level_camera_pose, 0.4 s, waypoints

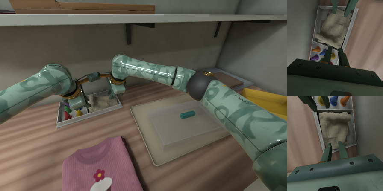R -169 334 474, -43 86 28, -43 -47 77, 22. L -261 331 407, -2 85 52, 45 47 -76, 22. Base. Head -26 35. Camera 419, 0 58 81, 100 0 0
R458584369457586528457453577022 L435583352498585552545547424022 B500500500 E500500

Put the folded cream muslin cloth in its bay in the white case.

R458580367459587526457456579022 L435580352501587550544544422022 E501500
